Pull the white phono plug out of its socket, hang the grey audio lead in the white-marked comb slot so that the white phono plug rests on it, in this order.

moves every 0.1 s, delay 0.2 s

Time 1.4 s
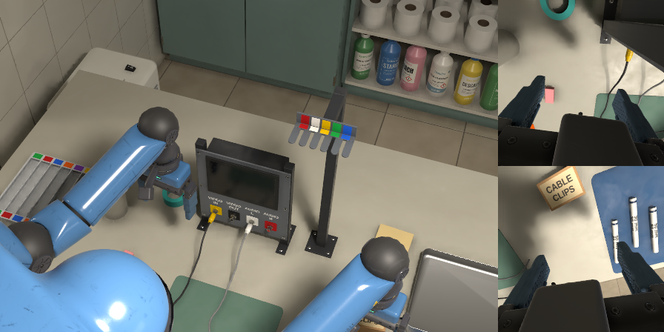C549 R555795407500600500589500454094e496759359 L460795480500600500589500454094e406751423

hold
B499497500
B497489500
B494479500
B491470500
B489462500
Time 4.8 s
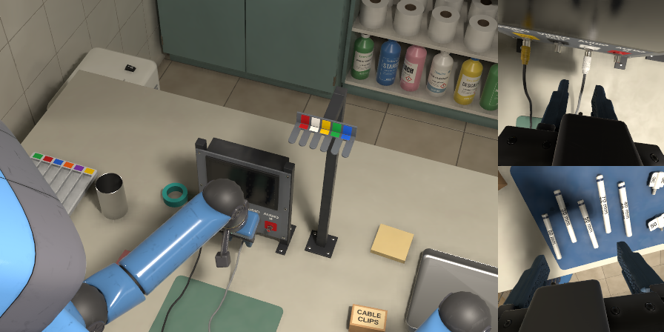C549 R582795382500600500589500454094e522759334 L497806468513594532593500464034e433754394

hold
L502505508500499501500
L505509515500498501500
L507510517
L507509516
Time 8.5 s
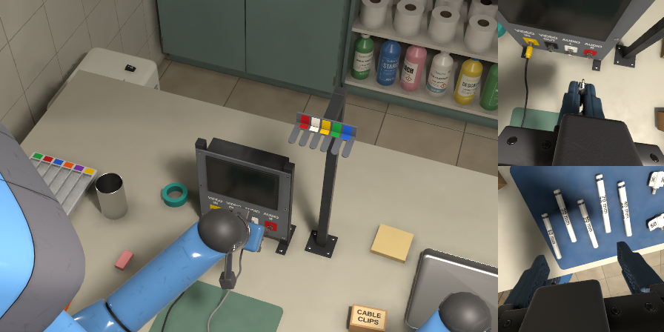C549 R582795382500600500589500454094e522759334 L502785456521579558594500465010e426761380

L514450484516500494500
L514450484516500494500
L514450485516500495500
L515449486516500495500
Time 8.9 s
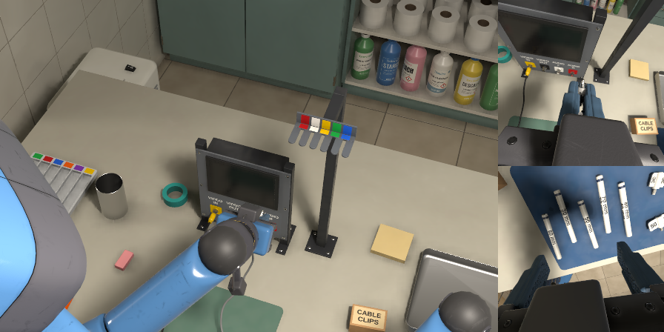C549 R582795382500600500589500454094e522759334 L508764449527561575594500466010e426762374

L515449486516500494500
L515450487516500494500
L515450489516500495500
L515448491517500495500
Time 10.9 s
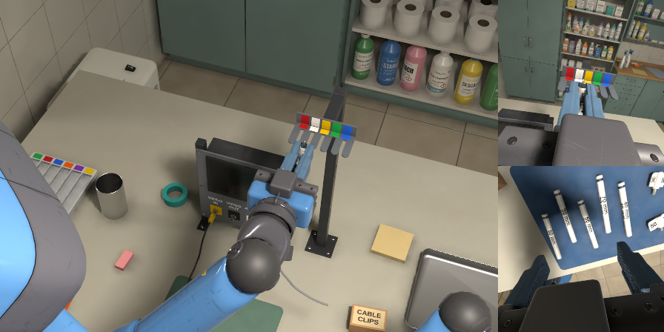C549 R582795382500600500589500454094e522759334 L524708441535501594594501465010e441756370

hold
hold
hold
hold
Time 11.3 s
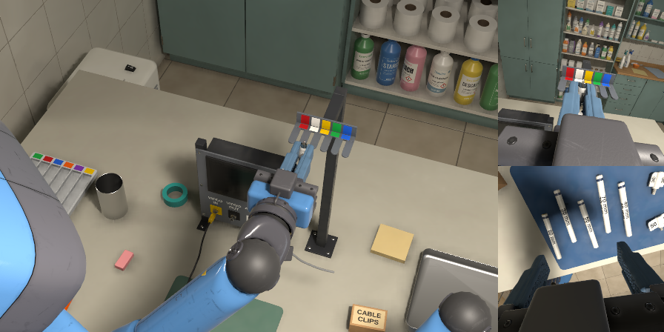C549 R582795382500600500589500454094e522759334 L524708441535501594594501465010e441756370

hold
L501499506500500499500
L503499514
L505499519
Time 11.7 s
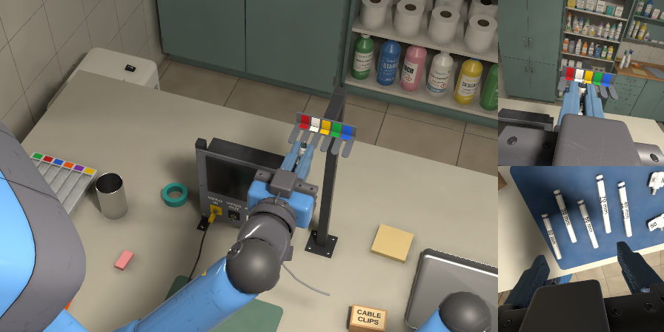C549 R582795382500600500589500454094e522759334 L524707441535500594594500465010e441756370

L506499520
L506499518
L504500515
L503501511
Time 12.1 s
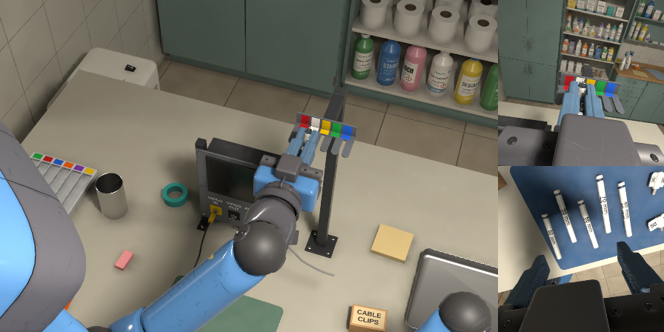C549 R582795382500600500589500454094e522759334 L526707449535500594594500465010e444754374

L502502508
L502503505
L501503503
L500502501
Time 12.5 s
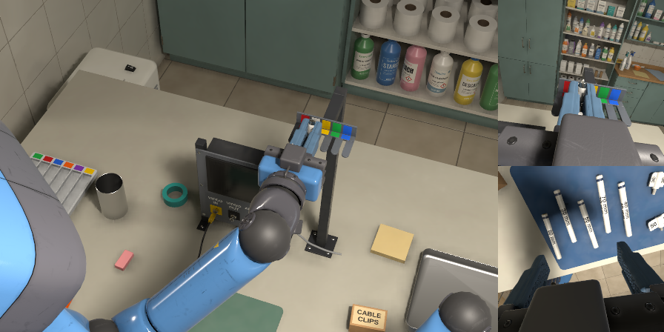C549 R582795382500600500589500454094e522759334 L528708454535500594594500465010e445753376

hold
hold
hold
hold
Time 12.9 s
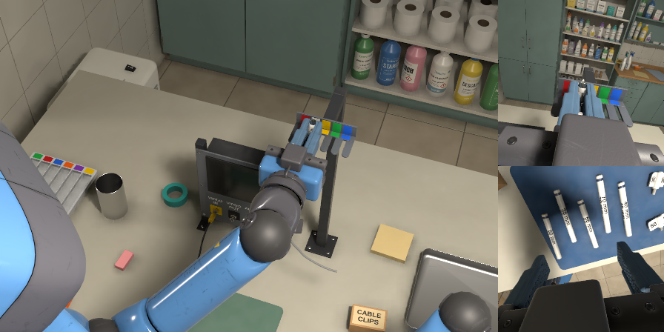C549 R582795382500600500589500454094e522759334 L528708454535500594594500465010e445753377

hold
L500501500500500500520
hold
hold
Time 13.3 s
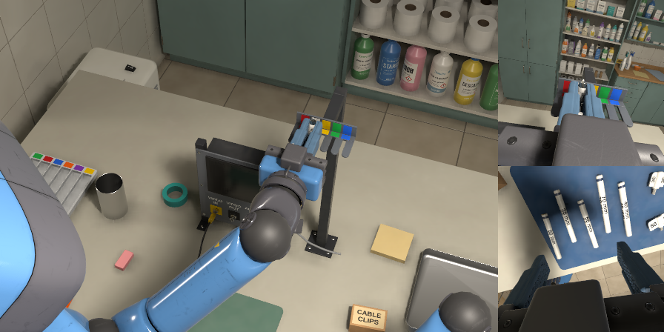C549 R582795382500600500589500454094e522759334 L528708454535500594594500465010e445753377

hold
L499501499500500500512
L497499493
L494497485
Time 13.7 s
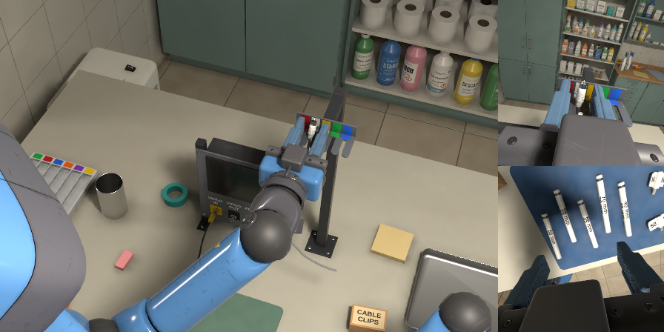C549 R582795382500600500589500454094e522759334 L528708454535500594594500465036e445753377

L491495475
L489495468
L488495464
L488497465
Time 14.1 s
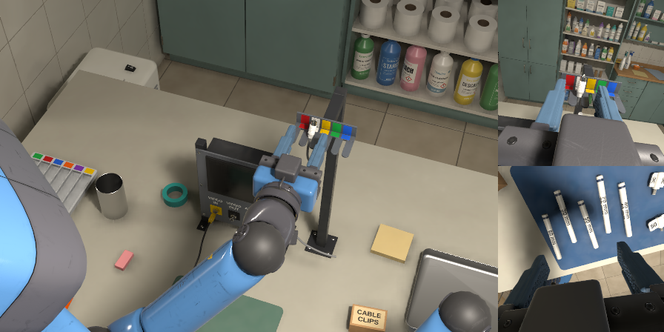C549 R582795382500600500589500454094e522759334 L525707446535500594594500465042e443754374

L490498471
L492499479
L496500489
L499500497
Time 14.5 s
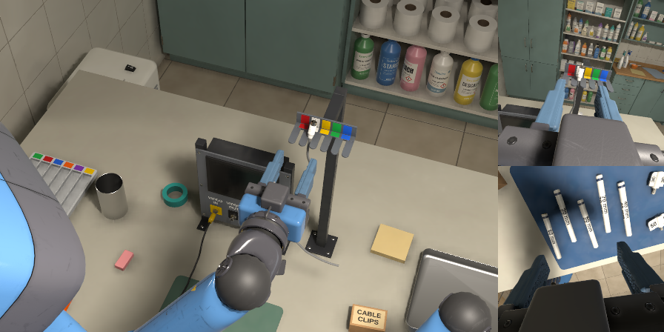C549 R582795382500600500589500454094e522759334 L520706432535500594594500465042e439757367

hold
hold
hold
hold
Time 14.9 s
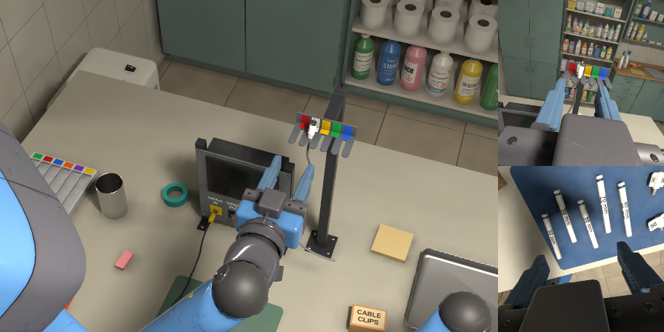C549 R582795382500600500589500454094e522759334 L519706431535500594594500465042e438758366

hold
L500499499
hold
hold
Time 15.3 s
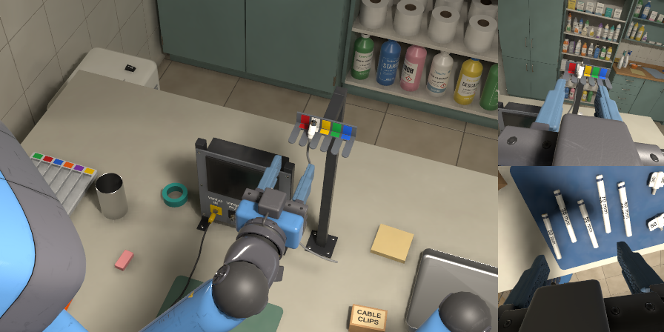C549 R582795382500600500589500454094e522759334 L519706431535500594594500465042e438758366

hold
hold
hold
hold
